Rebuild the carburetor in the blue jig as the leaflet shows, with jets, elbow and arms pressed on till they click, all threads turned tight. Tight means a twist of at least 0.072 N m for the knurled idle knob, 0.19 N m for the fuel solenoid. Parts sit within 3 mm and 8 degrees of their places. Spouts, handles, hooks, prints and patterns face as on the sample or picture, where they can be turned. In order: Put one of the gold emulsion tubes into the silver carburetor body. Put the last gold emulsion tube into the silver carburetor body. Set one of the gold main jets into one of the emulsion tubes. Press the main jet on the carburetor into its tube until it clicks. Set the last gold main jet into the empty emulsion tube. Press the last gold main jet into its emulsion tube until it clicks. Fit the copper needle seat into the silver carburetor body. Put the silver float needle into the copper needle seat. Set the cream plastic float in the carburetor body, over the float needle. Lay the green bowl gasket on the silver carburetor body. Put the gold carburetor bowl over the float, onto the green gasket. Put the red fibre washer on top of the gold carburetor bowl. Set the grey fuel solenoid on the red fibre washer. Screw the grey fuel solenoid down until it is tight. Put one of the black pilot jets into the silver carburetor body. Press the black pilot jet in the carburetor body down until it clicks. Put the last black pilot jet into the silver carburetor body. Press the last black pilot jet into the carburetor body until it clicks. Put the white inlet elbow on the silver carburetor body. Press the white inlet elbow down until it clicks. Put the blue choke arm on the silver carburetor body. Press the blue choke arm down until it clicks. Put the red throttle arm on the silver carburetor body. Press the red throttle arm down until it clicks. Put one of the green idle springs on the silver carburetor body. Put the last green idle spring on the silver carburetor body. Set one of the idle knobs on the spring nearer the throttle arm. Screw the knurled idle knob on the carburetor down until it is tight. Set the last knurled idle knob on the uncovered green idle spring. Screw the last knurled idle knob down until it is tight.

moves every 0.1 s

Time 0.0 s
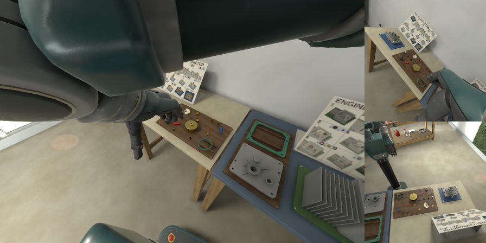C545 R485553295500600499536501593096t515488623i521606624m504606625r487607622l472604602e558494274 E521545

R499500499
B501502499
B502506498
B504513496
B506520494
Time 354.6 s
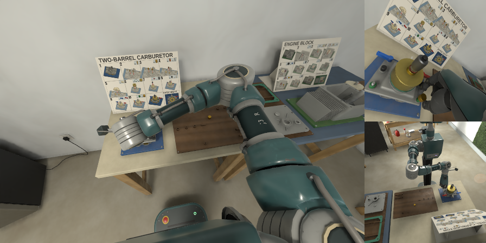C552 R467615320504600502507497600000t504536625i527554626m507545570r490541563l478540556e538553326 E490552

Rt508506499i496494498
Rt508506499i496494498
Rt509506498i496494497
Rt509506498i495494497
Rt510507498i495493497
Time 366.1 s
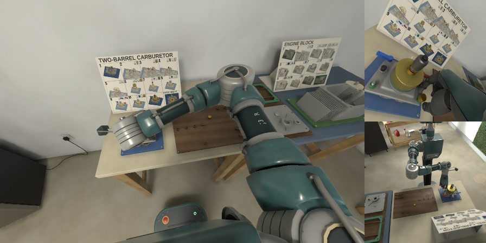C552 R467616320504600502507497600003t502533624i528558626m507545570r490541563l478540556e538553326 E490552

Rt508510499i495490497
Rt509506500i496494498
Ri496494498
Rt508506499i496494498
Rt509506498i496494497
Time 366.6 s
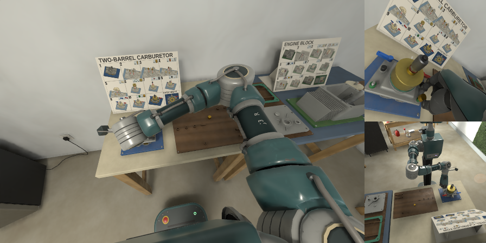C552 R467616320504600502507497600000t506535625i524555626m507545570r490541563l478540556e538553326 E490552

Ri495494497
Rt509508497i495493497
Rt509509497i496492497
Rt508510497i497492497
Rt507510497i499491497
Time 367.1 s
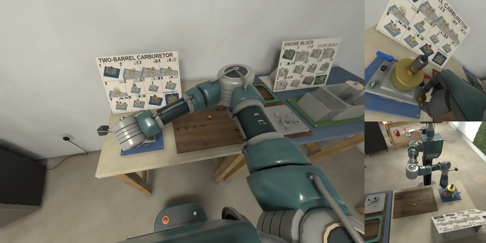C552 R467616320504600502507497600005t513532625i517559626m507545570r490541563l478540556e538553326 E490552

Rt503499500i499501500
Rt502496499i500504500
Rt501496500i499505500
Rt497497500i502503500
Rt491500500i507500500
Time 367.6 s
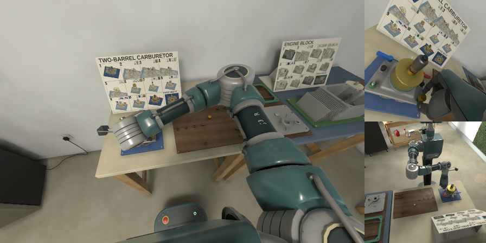C552 R467616320504600502507497600011t516528624i516563626m507545570r490541563l478540556e538553326 E490552

Rt487504500i512496500
Rt488506500i511494500
Rt495507500i506493500
Rt502509499i498492498
Rt507510499i494490497
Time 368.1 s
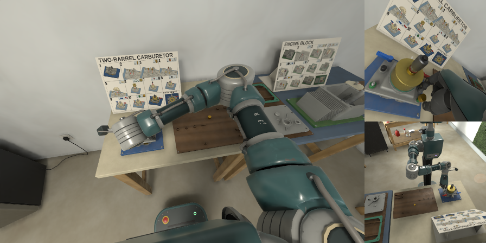C552 R467616320504600502507497600000t503535624i528555626m507545570r490541563l478540556e538553326 E490552

Rt509507500
Rt508506499
Rt509506499i497494498
Rt509506498i496494497
Rt509506498i495494497
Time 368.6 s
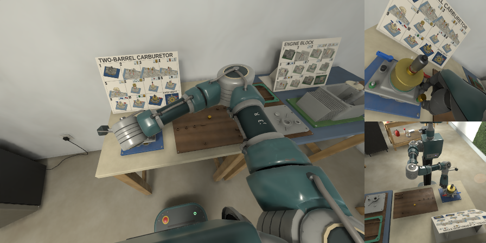C552 R467616320504600502507497600001t507535625i524556626m507545570r490541563l478540556e538553326 E490552

Rt509507497i495493497
Rt510508497i496492497
Ri497491497
Rt508510497i498491497
Rt504500500i498501500
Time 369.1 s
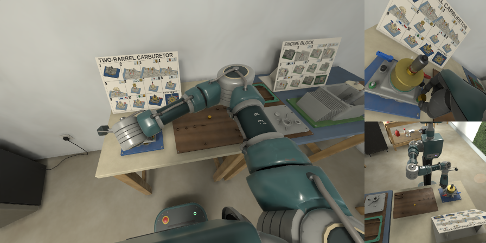C552 R467616320504600502507497600005t514532624i516559626m507545570r490541563l478540556e538553326 E490552

Rt503498500i499503500
Rt502496500i499505500
Rt499496500i500503500
Rt493498500i505501500
Rt488502500i511498500
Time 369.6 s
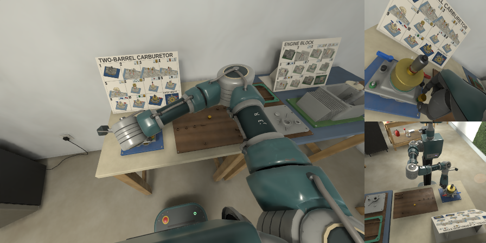C552 R467616320504600502507497600012t514527625i517563626m507545570r490541563l478540556e538553326 E490552

Rt487506500i512495500
Rt492507500i508494500
Rt499508500i501492499
Rt506510499i496490498
Rt508510498i494489497
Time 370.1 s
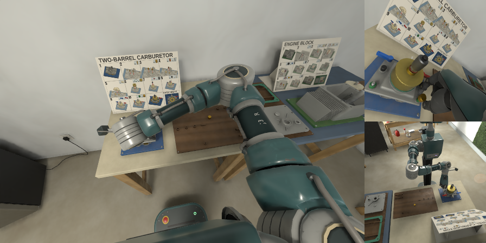C552 R467616320504600502507497600000t504536625i527554626m507545570r490541563l478540556e538553326 E490552

Rt509506499i496493498
Ri496494497
Rt509506499
Rt509506498i496494497
Rt510507498i496493497
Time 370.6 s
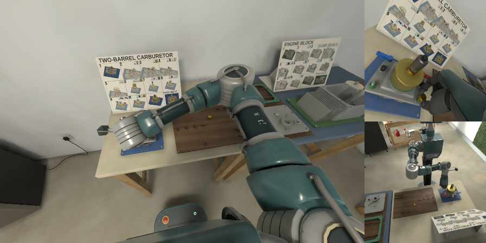C552 R467616320504600502507497600001t507534625i523556626m507545570r490541563l478540556e538553326 E490552

Rt510508497i495493497
Rt510509497i496492497
Ri497491497
Rt508510497
Rt503499500i498501500
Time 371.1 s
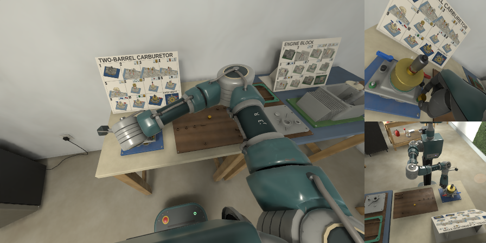C552 R467616320504600502507497600005t514532625i516559626m507545570r490541563l478540556e538553326 E490552

R499500499t503496500i499504500
Rt501496500i499504500
Rt496497500i503503500
Rt490500500i509500500
Rt486504500i512496500
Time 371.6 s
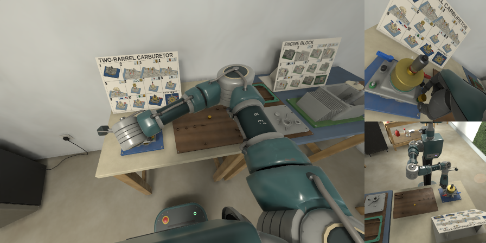C552 R467616320504600502507497600011t512528625i519563626m507545570r490541563l478540556e538553326 E490552

Rt489506500i511494500
Rt496508499i504493499
Rt504510499i497491498
Rt508511499i494489497
Rt509506500i495493498
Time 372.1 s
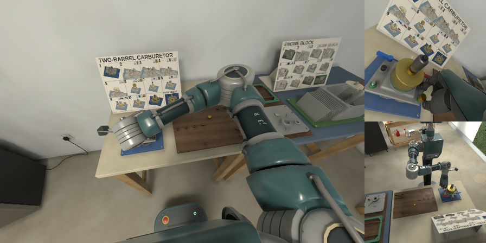C552 R467616320504600502507497600000t504536624i526554626m507545570r490541563l478540556e538553326 E490552

hold
Rt508506499
Rt509506498i496494497
Rt510507498i495494497
Rt511507497i495493497
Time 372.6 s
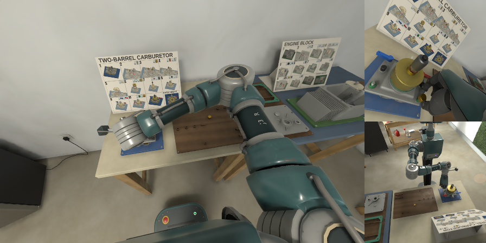C552 R467616320504600502507497600002t507534625i522557626m507545570r490541563l478540556e538553326 E490552

Rt510508497i496492497
Rt509509497i497491497
Rt508510497i498491497
Rt504500500i498501500
Rt503497500i499504500
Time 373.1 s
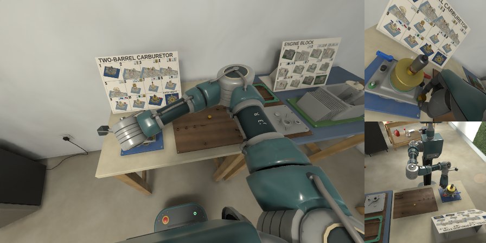C552 R467616320504600502507497600005t515531625i516559626m507545570r490541563l478540556e538553326 E490552

Rt501496500i499505500
Rt498497500i501503500
Rt492499500i506501500
Rt488503500i512497500
Rt487506500i512494500
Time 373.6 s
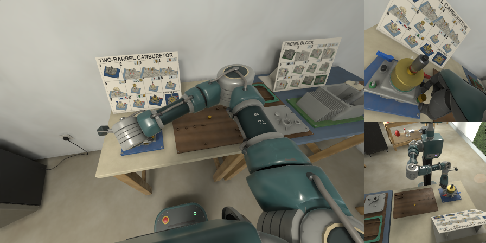C552 R467616320504600502507497600010t509528625i522563626m507545570r490541563l478540556e538553326 E490552

Rt493507499i507493499
Rt501509499i500492498
Rt507510499i495490498
Rt508510499i494490498
Rt509506499i496494498
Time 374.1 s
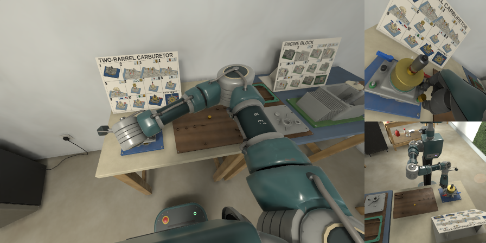C552 R467616320504600502507497600000t504536624i526554626m507545570r490541563l478540556e538553326 E490552

Ri496494497
Rt509506499i496494497
Rt509507498i495494497
Rt510507498
Rt511508497i496493497
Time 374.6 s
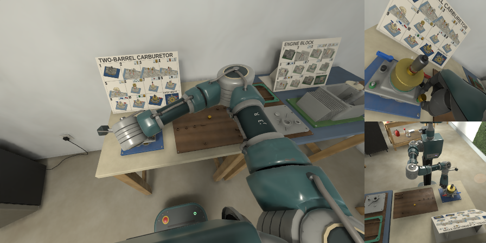C552 R467616320504600502507497600003t508533625i521557626m507545570r490541563l478540556e538553326 E490552

Ri496492497
Rt509510497
hold
Rt503498500i499502500
Rt502496500i499505500
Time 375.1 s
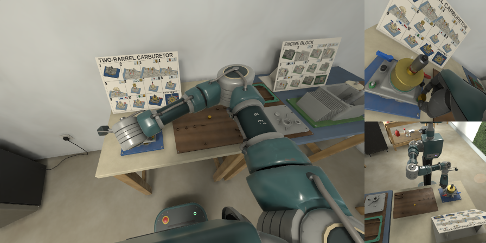C552 R467616320504600502507497600005t515532625i516559626m507545570r490541563l478540556e538553326 E490552

Rt500496500
Rt495498500i505502500
Rt489501500i510499500
Rt487505500i513495500
Rt490507500i508494500
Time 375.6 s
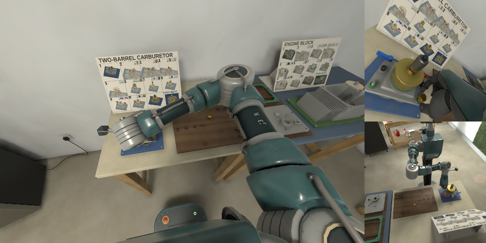C552 R467616320504600502507497600009t506529625i525562626m507545570r490541563l478540556e538553326 E490552

Rt498508499i502493499
Rt505509499i497491498
Rt508510498i494489497
Rt509506499i496493498
Ri496494498
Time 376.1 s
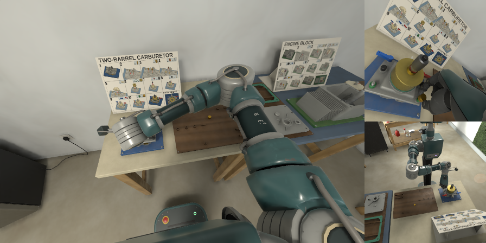C552 R467616320504600502507497600000t505536624i525555626m507545570r490541563l478540556e538553326 E490552

hold
Rt509506498i496494497
Rt510507498i495494497
Rt511507498i495493497
Rt510509497i495492497
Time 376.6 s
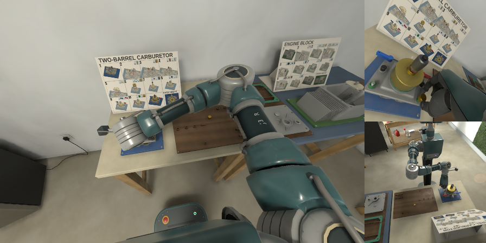C552 R467616320504600502507497600004t509533625i520558626m507545570r490541563l478540556e538553326 E490552

Rt509510497
hold
Rt503500500i499501500
Rt502497500i499504500
Rt501496500i499505500
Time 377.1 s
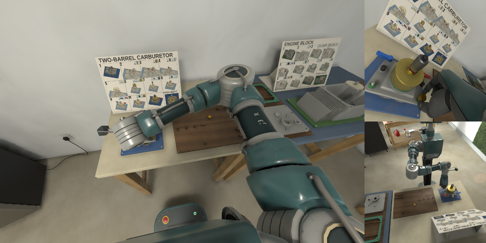C552 R467616320504600502507497600007t516530625i515561626m507545570r490541563l478540556e538553326 E490552

Rt497497500i502503500
Rt492500500i508500500
Rt488504500i512496500
Rt488506500i511494500
Rt494507499i505493499
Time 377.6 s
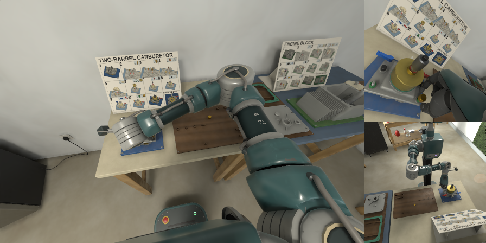C552 R467616320504600502507497600006t504531625i527560626m507545570r490541563l478540556e538553326 E490552

Rt502509499i498492498
Rt508510498i495490497
Rt509507499i495493498
hold
Rt508506499
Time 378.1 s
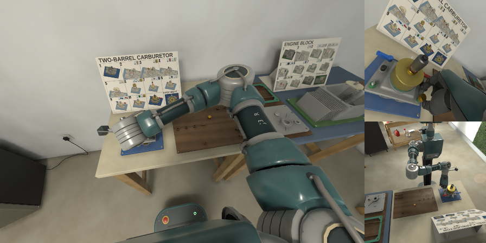C552 R467616320504600502507497600000t505536624i525555626m507545570r490541563l478540556e538553326 E490552

Rt509506499i496494498
Rt510506498i496494497
Rt510507498i495493497
Rt510508498i495492497
Rt510509497
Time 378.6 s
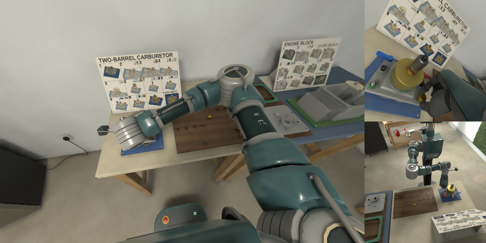C552 R467616320504600502507497600004t510532625i519558626m507545570r490541563l478540556e538553326 E490552

Ri498491497
Rt504500500i498500500
Rt503498500i499503500
Rt502496500i500505500
Rt499497499
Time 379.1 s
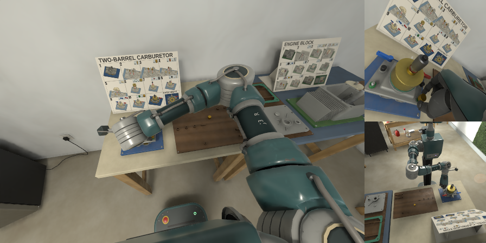C552 R467616320504600502507497600008t516530625i515561626m507545570r490541563l478540556e538553326 E490552

Rt493498500i505502500
Rt488502500i510498500
Rt487506500i512494500
Rt492507499i508493499
Rt499508499i501492498
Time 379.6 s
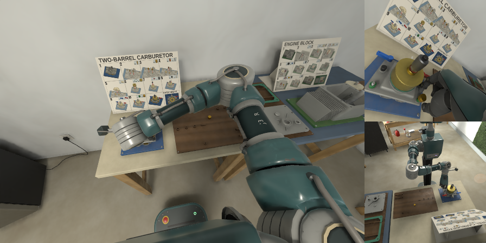C552 R467616320504600502507497600006t503531625i527560627m507545570r490541563l478540556e538553326 E490552

Rt506509499i496491498
Rt508510499i494490498
Rt509506500i496494499
Ri497494498
Rt509506499i497494497
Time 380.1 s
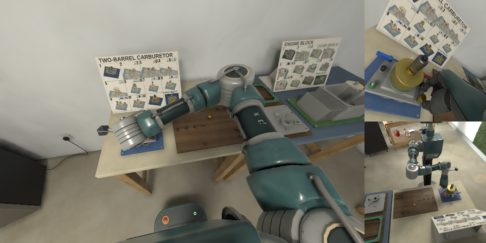C552 R467616321504600502507497600000t505535625i525555626m507545570r490541563l478540556e538553326 E490552

Rt509507498i496494497
Rt510507498i495494497
Rt510508497i495493497
Rt510509497i496492497
Rt509510497
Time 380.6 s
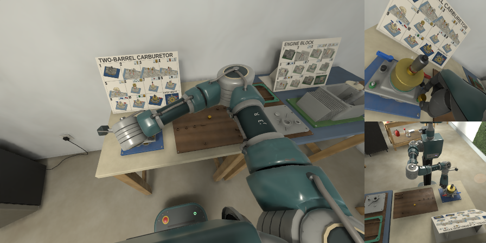C552 R467616320504600502507497600005t511532625i518559626m507545570r490541563l478540556e538553326 E490552

hold
Rt504499500i499502500
Rt503496500i499505500
R499500499
Rt496497500i503503500
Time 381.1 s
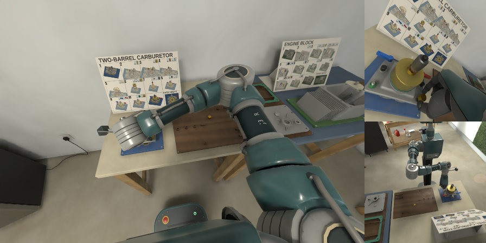C552 R467616320504600502507497600010t517529625i516563626m507545570r490541563l478540556e538553326 E490552

Rt490500500i508499500
Rt486504500i511495500
Rt488506500i510494500
Rt496508499i504493499
Rt504510499i498491498
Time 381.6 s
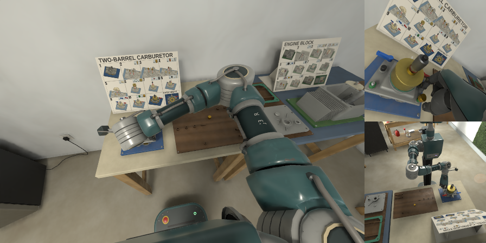C552 R467616320504600502507497600003t502533625i529558626m507545570r490541563l478540556e538553326 E490552

Rt508511498i494489497
Rt509506499i495493498
hold
Rt509505499i497494498
Ri496494497
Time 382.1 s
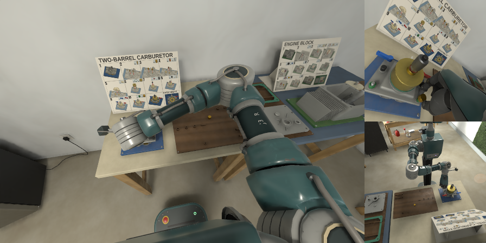C552 R467616321504600502507497600000t506535624i524555626m507545570r490541563l478540556e538553326 E490552

Rt510507498i496494497
Rt510507498i495493497
Rt510508497i496492497
Rt509509497i496492497
Rt508510497
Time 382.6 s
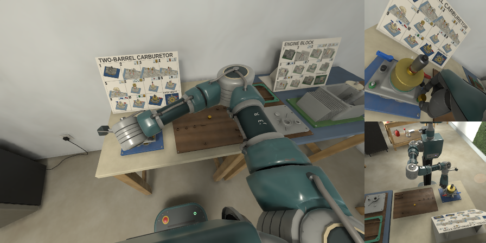C552 R467616320504600502507497600005t512531624i517558626m507545570r490541563l478540556e538553326 E490552

Rt504500500i498501500
Rt503497500i500504500
Rt502496500i500505500
Rt498497500i501503500
Rt492499500i506501500
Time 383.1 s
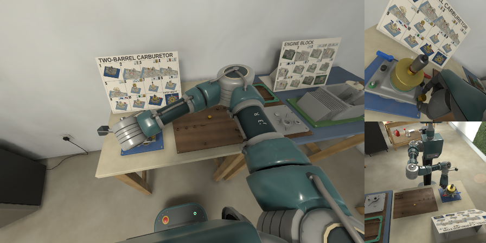C552 R467616320504600502507497600011t516528625i516563626m507545570r490541563l478540556e538553326 E490552

Rt487503500i511497500
Rt487506500i512494500
Rt493507499i506493499
Rt501509499i500492498
Rt507510499i495490498
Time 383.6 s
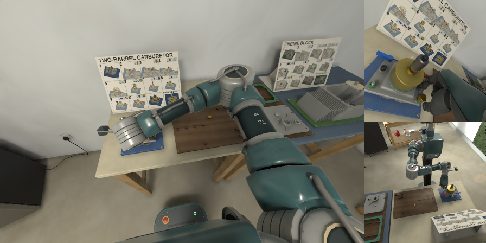C552 R467616320504600502507497600002t502534624i528557626m507545570r490541563l478540556e538553326 E490552

Rt508510499i495490498
Rt509506499i496494498
hold
Rt509506498i496494497
Rt509507498i495494497
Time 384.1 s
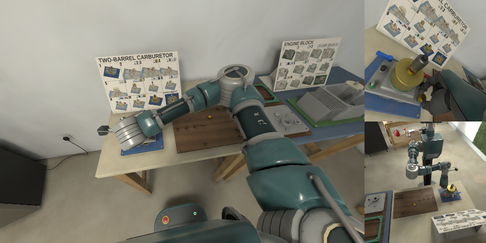C552 R467616321504600502507497600000t506535624i525555626m507545570r490541563l478540556e538553326 E490552

Rt510507498i495494497
Rt510508498i495493497
Rt510509497i496492497
Rt509510497
hold
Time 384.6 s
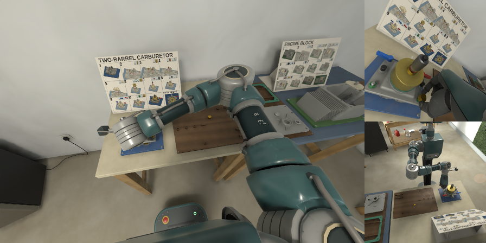C552 R467616320504600502507497600005t512532625i517559626m507545570r490541563l478540556e538553326 E490552

Rt503499500i499502500
Rt502496500i499505500
hold
Rt495498500i504502500
Rt490501500i510499500
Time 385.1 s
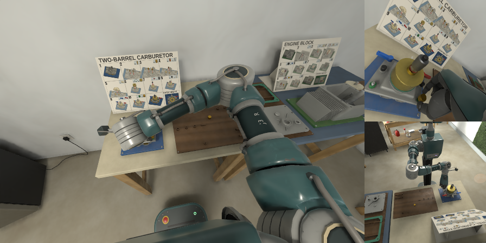C552 R467616320504600502507497600011t515528625i516563626m507545570r490541563l478540556e538553326 E490552

Rt487505500i513495500
Rt490507500i509494500
Rt497508499i502493499
Rt504509499i496491498
Rt508510498i494489497
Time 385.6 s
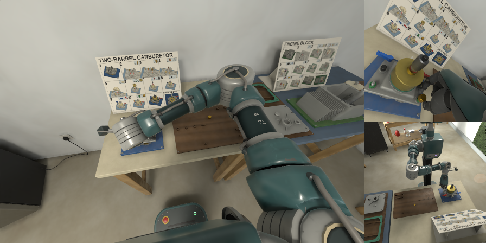C552 R467616320504600502507497600000t503536624i527555625m507545570r490541563l478540556e538553326 E490552

Rt509506499i496493498
hold
Rt509506499i497494498
Rt509506498i495494497
R499500498t510507498
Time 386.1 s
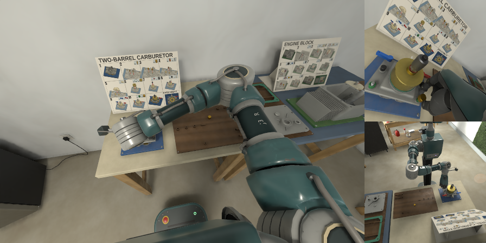C552 R467616321504600502507497600001t506534624i523556626m507545570r490541563l478540556e538553326 E490552

Rt510507498i495493497
Rt510509497i496492497
Rt510509497
Rt508510497
Rt504499500i499501500
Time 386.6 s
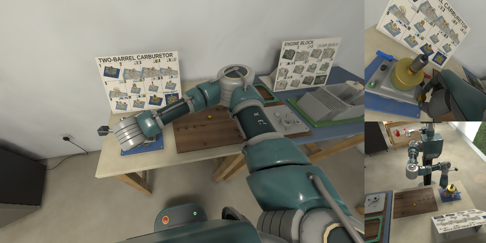C552 R467616320504600502507497600005t514532624i516559626m507545570r490541563l478540556e538554326 E490552

Rt503496500i499504500
Rt501496500i499504500
Rt497497500i502502500
Rt491500500i507500500
Rt487504500i511496500
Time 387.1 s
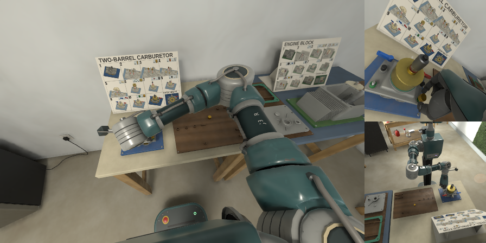C552 R467616320504600502507497600011t513527625i518563626m507545570r490541563l478540556e538554326 E490552

Rt488506500i511494500
Rt495507500i506493499
Rt502509499i499492498
Rt508510499i495490497
Rt509507499i495492498
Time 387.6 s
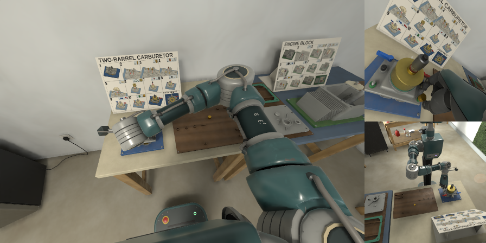C552 R467616320504600502507497600000t504536624i527554625m507545570r490541563l478540556e538554326 E490552

Ri496494498
Rt508505499i496494498
Rt508506498i496494497
R499500499t509507498i496494497
Rt509507498i495493497
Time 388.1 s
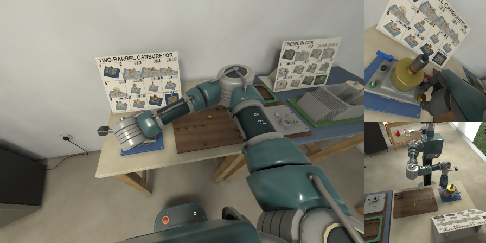C552 R467616320504600502507497600001t508534625i523556626m507545570r490541563l478540556e538554326 E490552

Rt509508497i495493497
Rt509509497i496492497
hold
Rt503500500i498501500
Rt502498500i499503500
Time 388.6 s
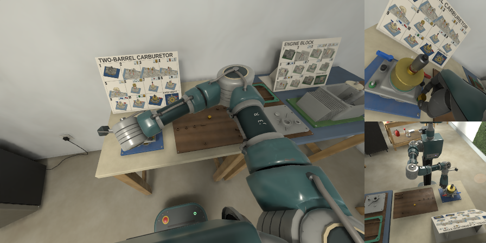C552 R467616320504600502507497600005t515532625i516559626m507545570r490541563l478540556e538554326 E490552

Rt501495500i499505500
Rt499496500i500503500
Rt493498500i505502500
Rt488503500i510498500
Rt487506500i512495500
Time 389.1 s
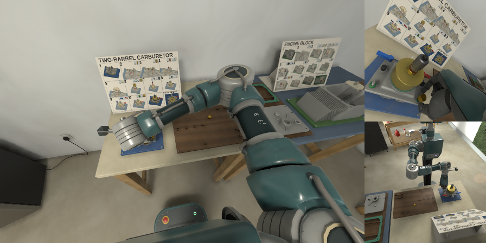C552 R467616320504600502507497600012t512527625i518563626m507545570r490541563l478540556e538554326 E490552

Rt492507499i508493499
Rt500508499i502492499
Rt506510499i496490498
Rt508510499i494490498
Rt509506499i496494498
